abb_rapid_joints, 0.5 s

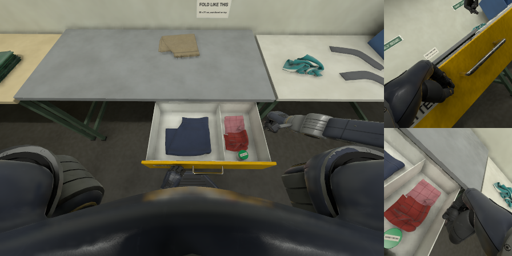R joints 83 104 -137 113 34 -16 68, 371 -368 903, -6 -1 -100, 99 8 -6, 0, tips 21 44 80, 17 48 125, 6 44 75, -10 40 66, -22 38 60. L joints -36 -46 -16 82 28 47 -28, 183 49 753, 56 -32 -76, -66 37 -65, 0, tips 15 -43 124, 22 -52 126, 4 -51 125, -13 -51 122, -27 -53 110. Torso joints 635. Base. Head 0 64. Camera 93 -1 1475, 44 0 -90, 0 -100 0
T_ROB_R: MoveAbsJ [83.1,103.6,-137.3,113.2,34.1,-15.6,67.7], vmax, fine, tool0;
T_ROB_R: g_MoveTo 0.0;
T_ROB_R: Set_thumb [20.8,44.0,80.2];
T_ROB_R: Set_index [17.3,48.1,124.6];
T_ROB_R: Set_middle [6.0,43.7,74.6];
T_ROB_R: Set_ring [-10.0,40.0,66.0];
T_ROB_R: Set_little [-22.5,38.5,60.0];
T_ROB_L: MoveAbsJ [-36.2,-45.6,-16.4,81.8,28.2,46.9,-27.9], vmax, fine, tool0;
T_ROB_L: g_MoveTo 0.0;
T_ROB_L: Set_thumb [14.6,-43.0,124.1];
T_ROB_L: Set_index [21.6,-52.4,126.0];
T_ROB_L: Set_middle [4.5,-51.2,125.1];
T_ROB_L: Set_ring [-12.8,-50.6,121.9];
T_ROB_L: Set_little [-27.1,-53.1,109.6];
Set_torso [635.4];
Set_base [0.0,0.0,0.0];
Set_head [0.0,64.1];

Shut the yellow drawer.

T_ROB_R: MoveAbsJ [83.0,103.6,-137.3,113.1,34.1,-15.6,67.7], vmax, fine, tool0;
T_ROB_R: Set_thumb [21.5,44.3,80.0];
T_ROB_R: Set_index [16.9,48.8,124.8];
T_ROB_R: Set_middle [6.0,43.3,74.7];
T_ROB_R: Set_ring [-10.0,40.0,65.9];
T_ROB_L: MoveAbsJ [-29.4,-42.6,-17.8,80.7,30.3,46.9,-29.9], vmax, fine, tool0;
T_ROB_L: Set_thumb [14.7,-45.9,123.2];
T_ROB_L: Set_index [20.9,-49.0,125.0];
T_ROB_L: Set_middle [3.7,-50.9,125.5];
T_ROB_L: Set_ring [-12.7,-51.1,121.1];
T_ROB_L: Set_little [-27.2,-53.1,109.6];
